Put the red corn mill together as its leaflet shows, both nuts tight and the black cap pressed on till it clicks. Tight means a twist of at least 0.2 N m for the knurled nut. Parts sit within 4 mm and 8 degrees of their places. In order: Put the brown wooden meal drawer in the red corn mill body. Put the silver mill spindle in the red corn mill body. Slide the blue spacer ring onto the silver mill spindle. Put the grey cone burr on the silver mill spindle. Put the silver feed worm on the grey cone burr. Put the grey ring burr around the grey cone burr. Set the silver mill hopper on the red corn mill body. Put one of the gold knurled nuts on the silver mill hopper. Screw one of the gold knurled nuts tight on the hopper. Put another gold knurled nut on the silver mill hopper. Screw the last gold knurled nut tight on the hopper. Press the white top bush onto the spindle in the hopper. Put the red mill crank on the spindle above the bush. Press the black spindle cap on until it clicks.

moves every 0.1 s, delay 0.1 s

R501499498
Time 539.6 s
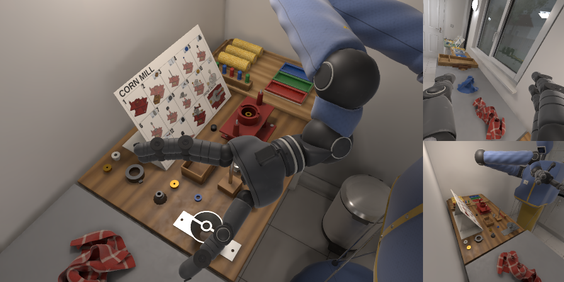C551 R483602309408510463461472588152t500408677i515590678m485590678e539580450

B500503498
B500511492
B499522484
B499532476
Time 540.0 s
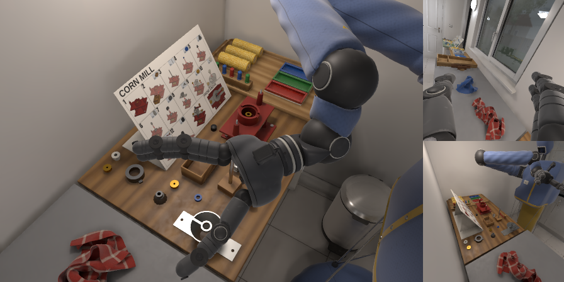C551 R481602309407510464463473589152t500408677i515590678m485590678e539581449

B499542470
B499551464
B500558458
B500563454
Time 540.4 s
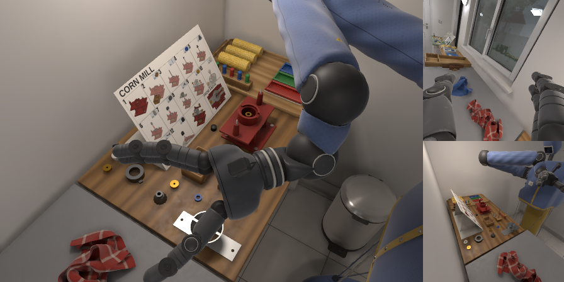C551 R472602307404510473471472592152t500408677i515590678m485590678e542581442

B500566452
B500567452
B499567452
B499565453
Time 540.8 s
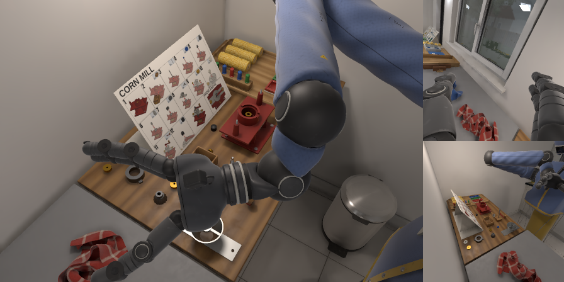C551 R458602307401510487485472595152t500408677i515590678m485590678e547581431

B500560457
B500554461
B499546467
B499537474
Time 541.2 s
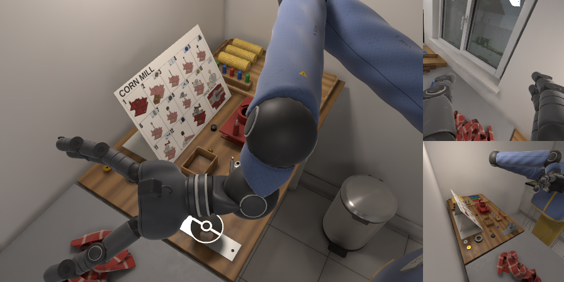C551 R445602309401510500497472596152t500408677i515590678m485590678e550581421

B499527481
B499516488
hold
hold
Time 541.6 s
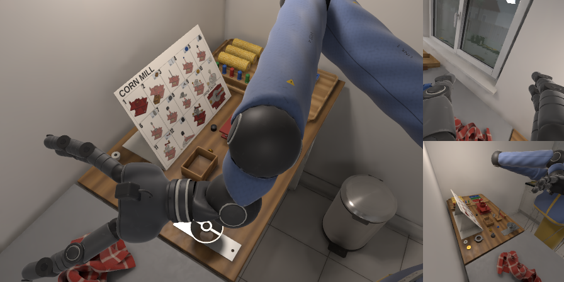C551 R440602310401511504501472596152t500408677i515590678m485590678e551581415

hold
hold
hold
hold
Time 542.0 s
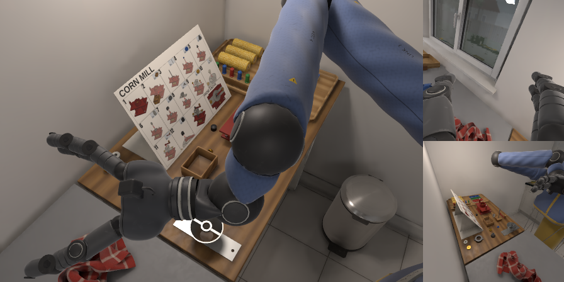C551 R441602310401510504501473596152t500408677i515590678m485590678e551581415

hold
hold
hold
hold
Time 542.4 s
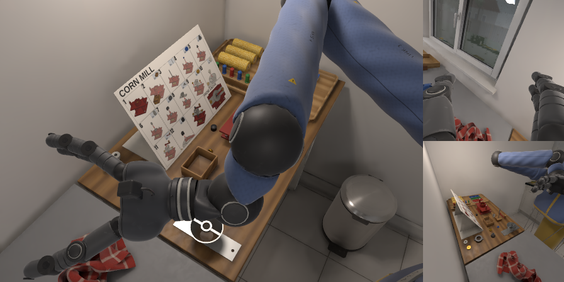C551 R441602310401510504501473596152t500408677i515590678m485590678e551581415

hold
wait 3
R505504506499500499500t500502500i500498500m500498500
R510509516497500498500t500511500i500489500m500489500
R516514527492501495500t500512500i500488500m500488500
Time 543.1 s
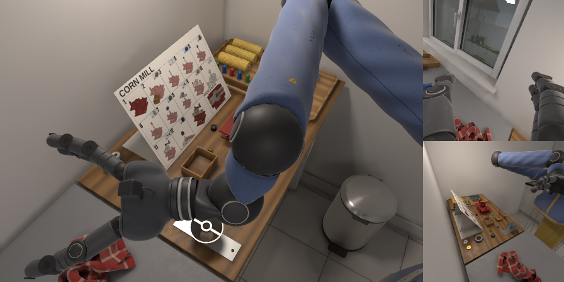C551 R442603311401511504501473596152t500409677i515590678m485590678e552582416

R519518534486502492500t500510499i500490499m500490499
R521519536480504488500t500508499i500490499m500490499
R520520537475507484500t500507500i500489500m500489500
R519519535473509482500t500506500i500488500m500488500
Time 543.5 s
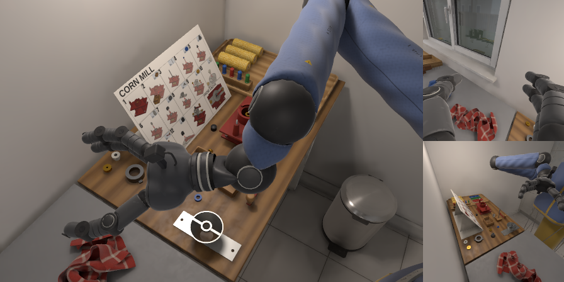C551 R450611326403522504503493600129t500423677i515574678m485574678e568588427

R517518534473511482500t500506500i500488500m500488500e539492514
R517517534473513482500t500507500i500488500m500488500e535492511
R517517534474515482500t500508500i500495500m500495500e532494510
R517518534476516481500t500509500i500495500m500495500e528492507
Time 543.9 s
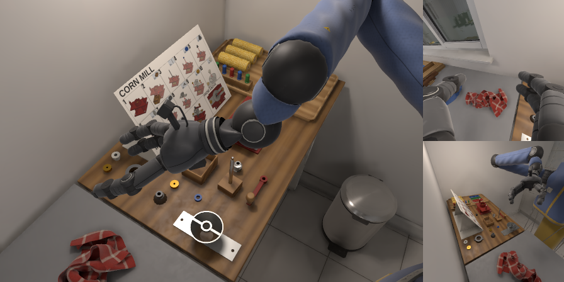C551 R458620341412547504520531593106t500431677i515560678m485560678e584585432

R516518533477517481500t500509500e531479504
R517518533478519481500t500499500e528477502
R517517533479521482500t500506500i500492500m500492500e524477500
R516518534481522482500t500503500i500499500m500499500e519478498
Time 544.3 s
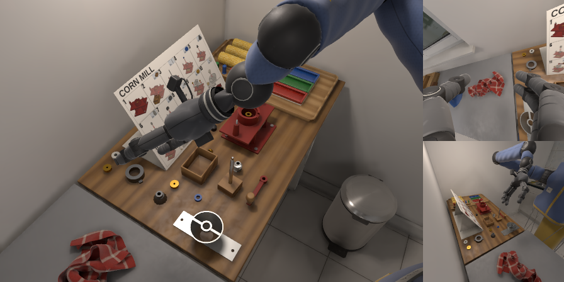C551 R466629356428569503552552568093t500440677i515555678m485555678e596578434

R516518534483523481500t500505500i500498500m500498500e515475496
R516518533484524481500t500501500i500504500m500504500e513465491
R516518533486525482500i500503500m500503500e510463489
R516518533488526482500e504465488
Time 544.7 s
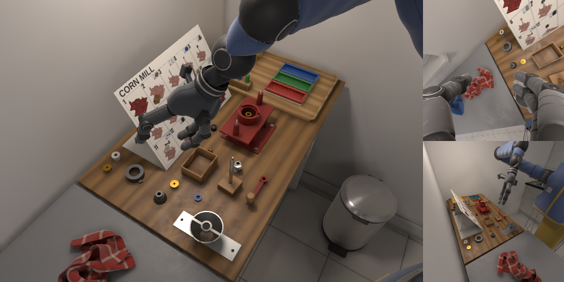C551 R474638371449586502583548530087t500443677i515553678m485553678e603566432

R516520533489527481500e496476490
R516520533491528481500e490474486
R516521534493528482500e487470482
R517522536495527483500e485470482
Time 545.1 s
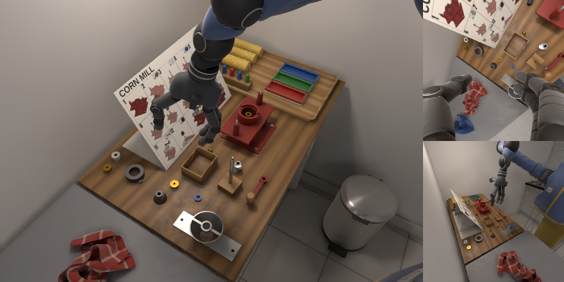C551 R483649388477597500596522481089t500443677i515555678m485555678e601550425

R519524538497525484500e484482487
R519526537499519488500e488500497
R517525533500512492500e495511504
R513521524501505496500
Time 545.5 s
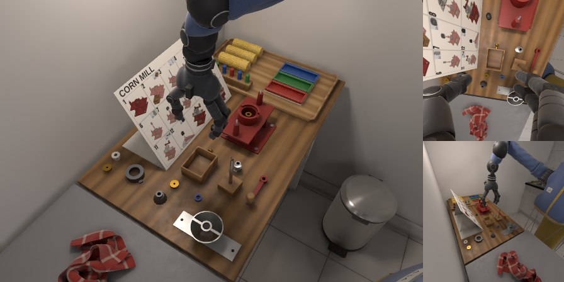C551 R490658402496600499588503452089t500443677i515555678m485555678e598546422

R508516513
R503508504501500499500
R501501500
R500498498501500500500
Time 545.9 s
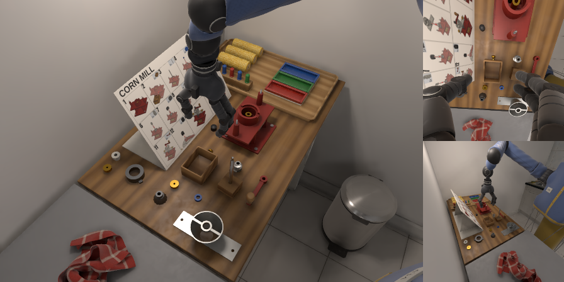C551 R494666410500600499585499448089t500443677i515555678m485555678e598550424

hold
R500500499
R498507498
R497516496501501500500
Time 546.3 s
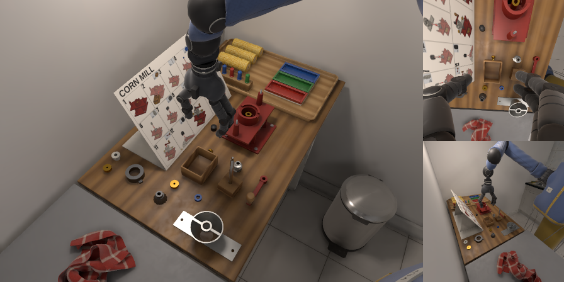C551 R494666410500600500585500448089t500443677i515555678m485555678e598550424

R495528494
R494537492
R494540492e486524507
R495538493e487522506
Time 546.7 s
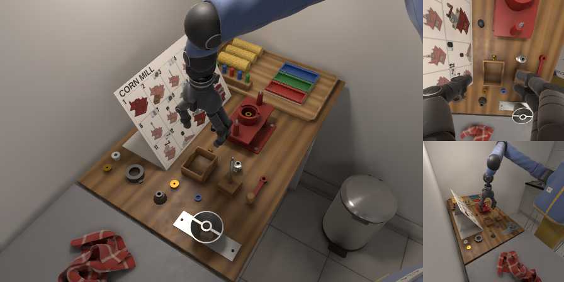C551 R492680408500600500585500447089t500443677i515555678m485555678e592559427

R496529494e491519505
R497519495500500501500e495515504
R499509497
hold
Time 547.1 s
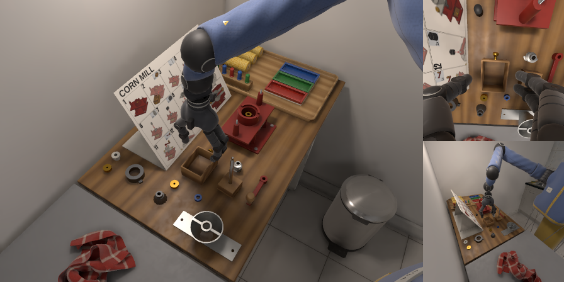C551 R491691406500600500585500447089t500443677i515555678m485555678e588564428

hold
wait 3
R500498498
R500497497
hold
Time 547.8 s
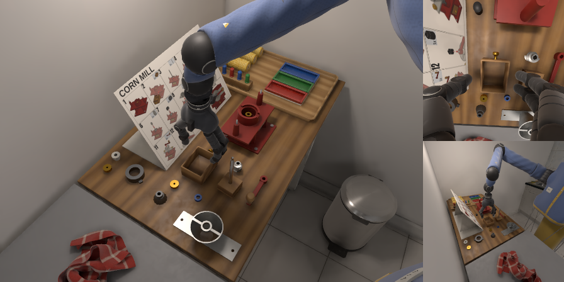C551 R491691406500600500585500447089t500443677i515555678m485555678e589564428

hold
hold
R501506501
R503513503
R504519503
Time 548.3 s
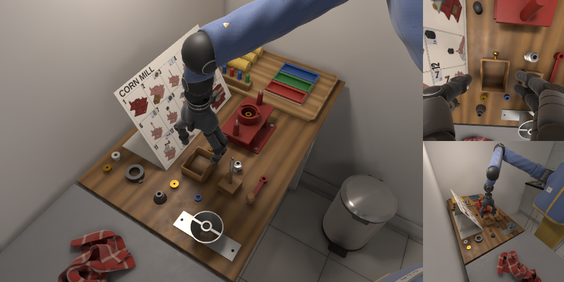C551 R491692406500600500585500447089t500443677i515555678m485555678e589565428

R503522502500501500500
R501521500
R500516499
R500511499
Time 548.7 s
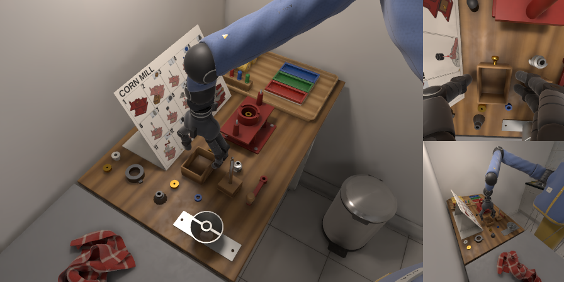C551 R492701408500600500584500446089t500443677i515555678m485555678e588571430

R500507499
R500503499
hold
hold
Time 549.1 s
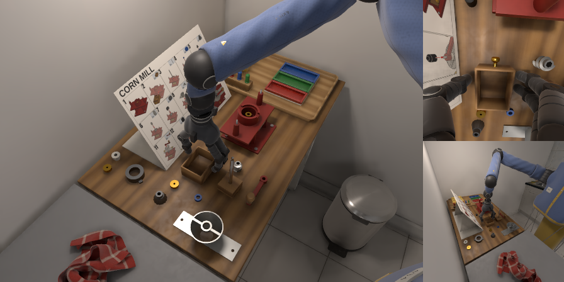C551 R492705408500600500584500446089t500443677i515555678m485555678e587574431

Rt500505500i500495500m500495500
hold
Rt500505500i500495500m500495500
Rt500505500i500495500m500495500
Rt500505500i500495500m500495500
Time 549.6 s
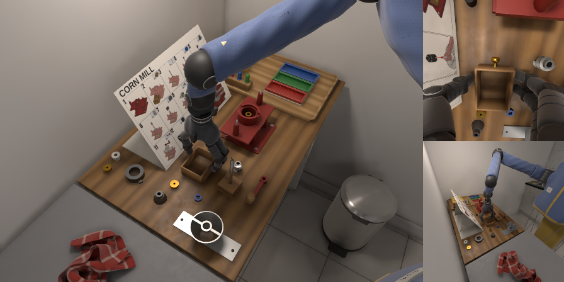C551 R492705408500600500584500446080t500448677i515551678m485551678e587574431

Rt500505500i500495500m500495500
Rt500502500i500499500m500499500
Rt500506499i500496500m500495500
Rt500511498i500492499m500492499
Rt500513498i500491499m500491499
Rt500513498i500489499m500489499
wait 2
R500488499500501500500e501493498
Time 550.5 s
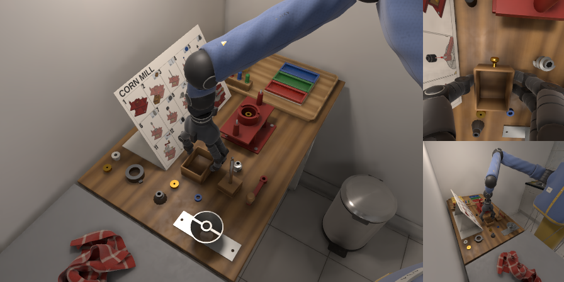C551 R492706408500600500584500446073t500452676i515547678m485548678e587574431

R500476499500503500500e504486497
R502464499500508500500e509482497
R506457499500515499500
R510453501500524500500
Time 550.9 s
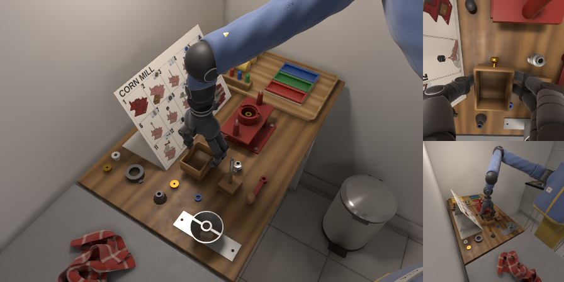C551 R492697408500600500581500441073t500452676i515547678m485548678e590568430

R514455502500530500500
R520458505500533499500e525475496
R524462505500533499500e527469493
R529466505500533499500e534478497
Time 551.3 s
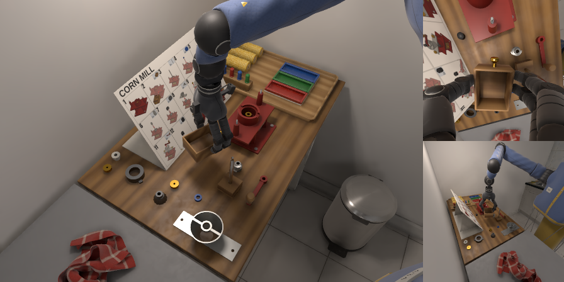C551 R499679409500600500550500414073t500452676i515547678m485548678e600559429

R535472506500534499500e537481497
R539479509500534499500e540481496
R541484509500533499500e543490499
R543492508499533499500e544503504
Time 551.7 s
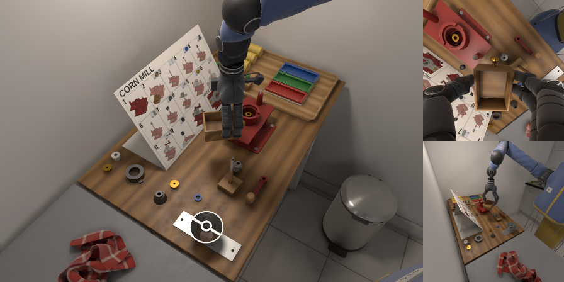C551 R513667412499600500502500400073t500452676i515547678m485548678e616548427

R544498509500532499500e546510506
R546505510500528499500e546514506
R548512510500523499500e547517505
R547520510500514499500e546521505
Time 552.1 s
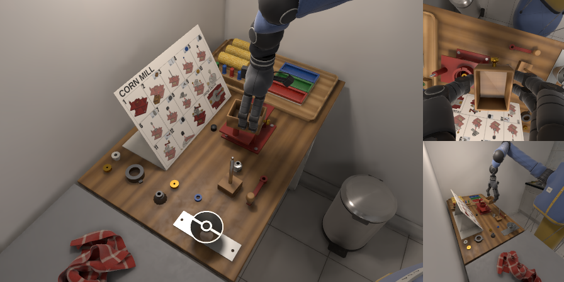C551 R532666417500600500457500410073t500452676i515547678m485548678e636551428

R543527508500506500500e540524504
R537534507e534526505
R531539506e526528506
R523541504e516528506
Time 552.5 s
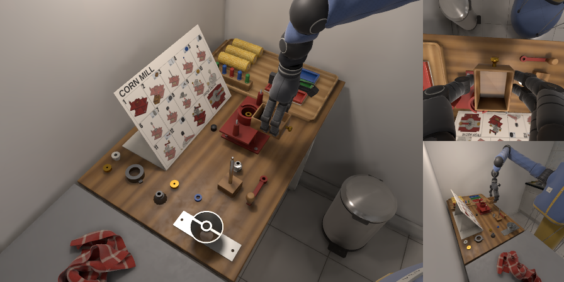C551 R551678421499600500445499416073t500452676i515547678m485548678e654560430

R515540502
R507531500e505527507
R503521499e502522506
R501509498
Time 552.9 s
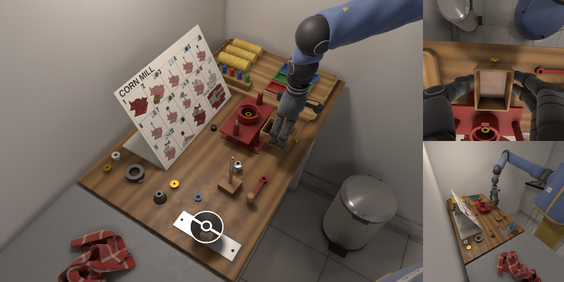C551 R558695423500600499445499416073t500452676i515547678m485548678e659571432

R500501498
hold
R500498499
R500499500
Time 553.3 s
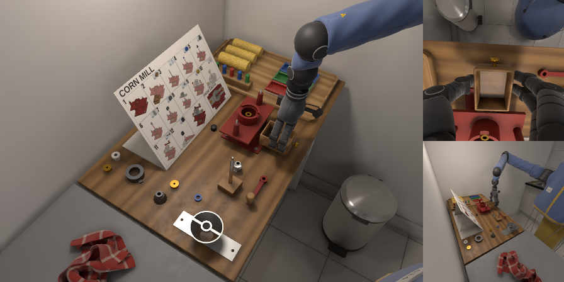C551 R559698422500600500445500416073t500452676i515547678m485548678e659574433

R499503503500501500500
R499507505500503500500
R498509506500505500500
R498509506501505500500
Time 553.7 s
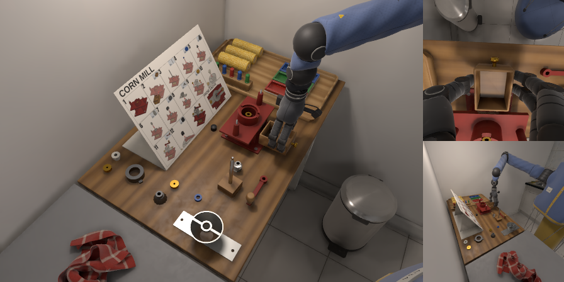C551 R559700424500600500444500417073t500452676i515547678m485548678e658575434

R497507504501503500500
R496503502
R495500502500501500500
R495498501
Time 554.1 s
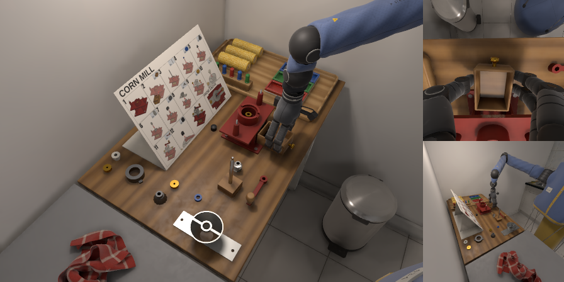C551 R558703426500600500440500420073t500452676i515547678m485548678e657577435

R496498499
R497498497
R497498499501498500500
R497498502500497500500
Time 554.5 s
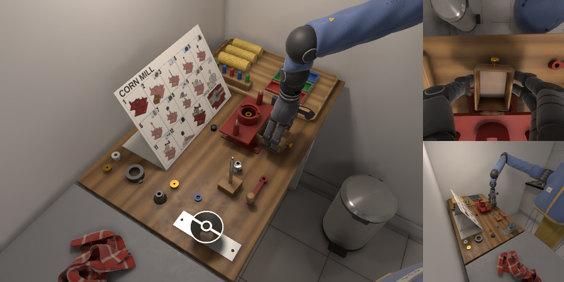C551 R556703427500600500439500421073t500452676i515547678m485548678e655577435

R497498503500497500500
R497499503500497500500
hold
hold
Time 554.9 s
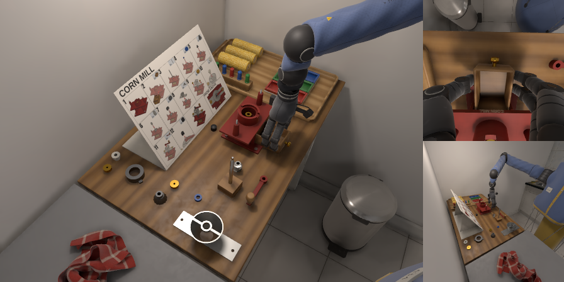C551 R555703428500600500443500418073t500452676i515547678m485547678e654577435

R500498499
hold
R500498500501499500500
R497498502500498500500
R494498504500497500500
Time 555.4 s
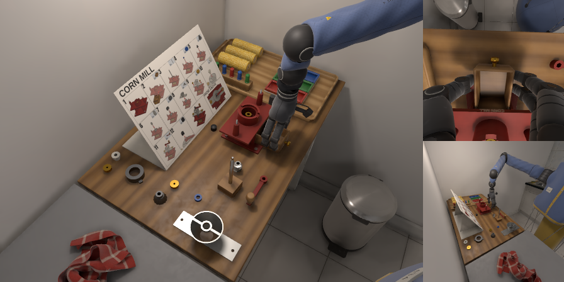C551 R555703429500600500444500417073t500452676i515547678m485547678e654577435

R491498506e493498501
R490498506e491498501
R489498506e491501502
R491499504e493503502
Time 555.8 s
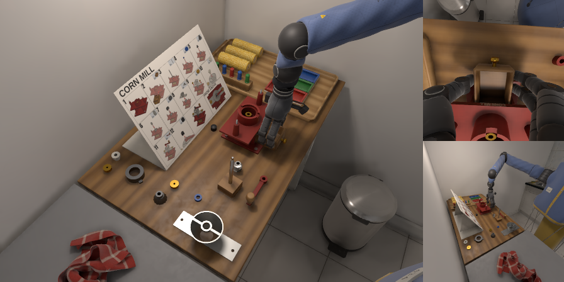C551 R551703432500600500446500416073t500452676i515547678m485547678e650576436

R494499502e496501501
hold
hold
hold
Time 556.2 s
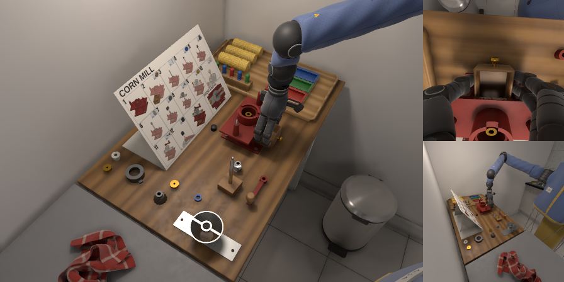C551 R549703433500600500446500416073t500452676i515547678m485547678e648576436

Rt500509499i500492499m500492499
Rt500503500i500497500m500497500
Rt500499500i500501500m500501500
Rt500498500i500502500m500502500
Rt500497500i500504500m500504500
Rt500496500i500504500m500504500
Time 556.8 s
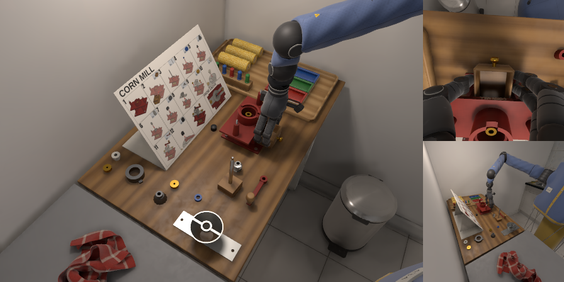C551 R549703433500600500446500416077t500449677i515549678m485549678e648576436

Rt500496500i500504500m500504500
hold
hold
hold
R504492496502500502500
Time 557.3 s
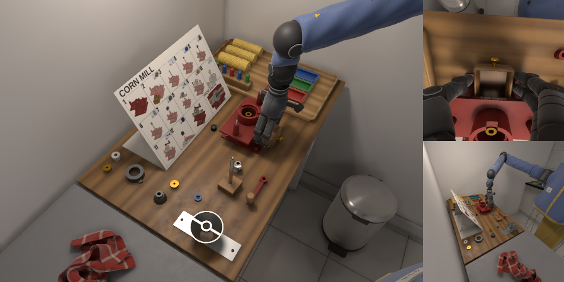C551 R549703433500600500446500416085t500445677i515553678m485553678e648576436

R509487494503500505500t500504500i500496500m500496500
R513485492506500510500t500512500i500488500m500488500
R514487490508500513500t500512500i500488500m500488500
R517490488509500514500t500512500i500488500m500488500
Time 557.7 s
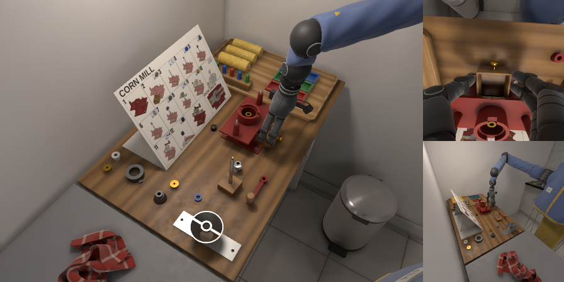C551 R552699431490599507446500416071t500453677i515546678m485546678e659576434

R518495487509500515500t500512500i500488500m500488500
R519500487509500516500t500512500i500488500m500488500e567530480
R518505487509500516500t500503499i500497499m500497499e566536477
R514510488509500515500t500507498i500494499m500494499e562544476
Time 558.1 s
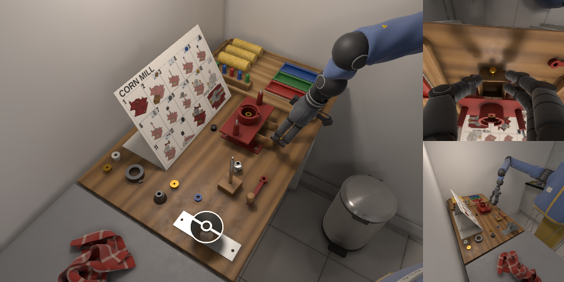C551 R560698427469593520446500416043t500467677i515532678m485532678e684585427

R509515491508500514500t500501500i500499500m500499500e554546476
R505516496506500510500t500506499i500495499m500495499e540535480
R503515498504500506500t500501501i500498500m500498500e525525487
R500509499t500502500i500498500m500498500e514515492
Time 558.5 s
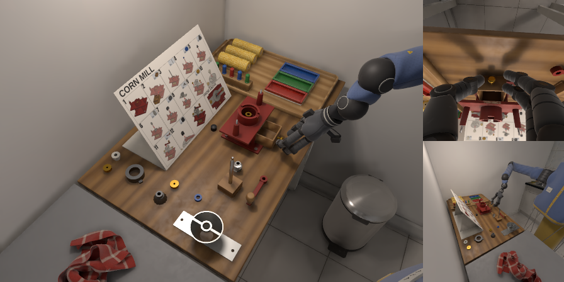C551 R563704424455584530445500416036t500471676i515529677m485529677e703600419

Rt500499501i500500501m500500501e509507494
R500499499500499501500t500502500i500499500m500498500
R500498498t500499500i500500501m500500501
Rt500499500
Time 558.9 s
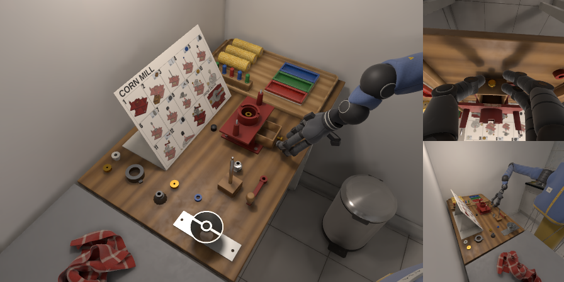C551 R563705424453583530446500416034t500472676i515528678m485528678e706603418

R498499499m500501500
R492499503
R486499507
R483499509
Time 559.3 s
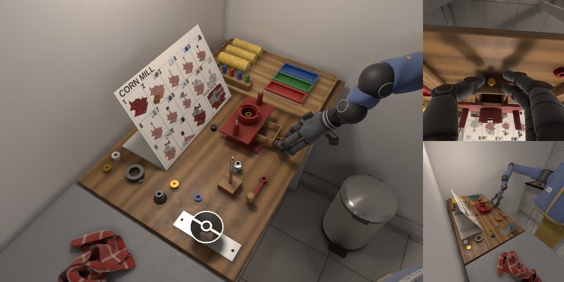C551 R561705425453583530446500416036t500470676i515529679m485529678e705603419

R483499510e483494510
R482498510
R483498509
R486499507
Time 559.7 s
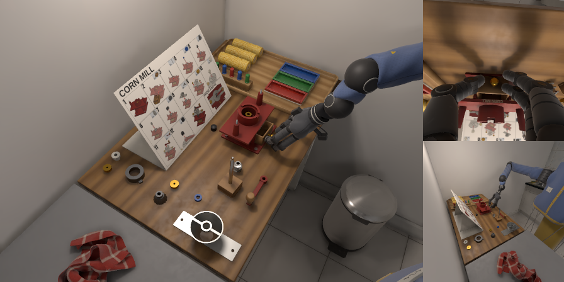C551 R554706430453583530446500416036t500470676i515529679m485529678e697600423

R489498505
R491497504
R493498503
R494498502
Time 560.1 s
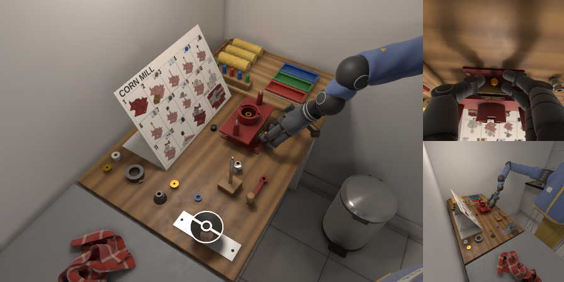C551 R549706433453583530446500416036t500470676i515529679m485529678e692600426

R494498502
hold
hold
R505497496
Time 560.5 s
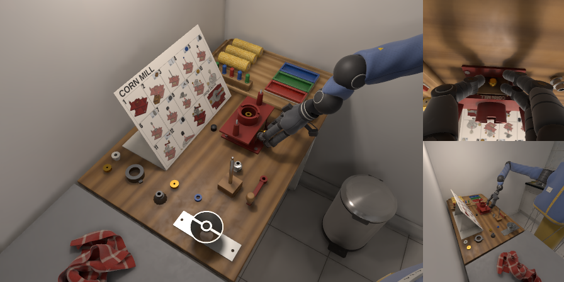C551 R548706434453583529446500416035t500470676i515529679m485526677e690599427

R513495490m500503502
R521489485e526500486
R523482483i500499499m500500501
R510475483500500498500t500503500i500496499m500497499
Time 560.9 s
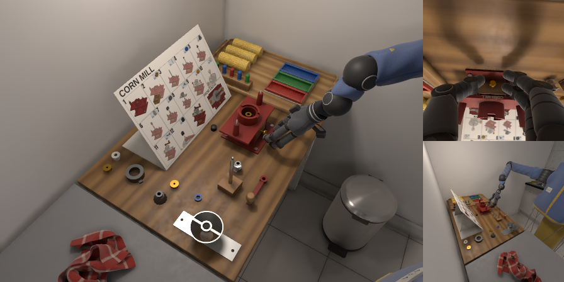C551 R554703430453583530446500416036t500470676i515529679m485529679e696599424

R493471483499499496500t500502500i500498499m500497499
R477468481498496492500i500498500m500496499
R472467476497494489500i500500501m500499500
R470467474497494487500
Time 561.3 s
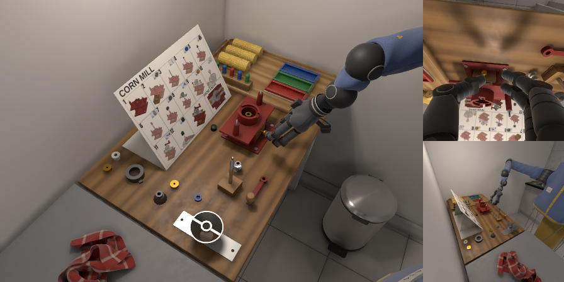C551 R550691422457586526450502414031t500472676i515526678m485526678e690592426

R471468473496493486500i500501500
R469469471495492485500
R467469470495492485500
R465470469494492485500e427459500
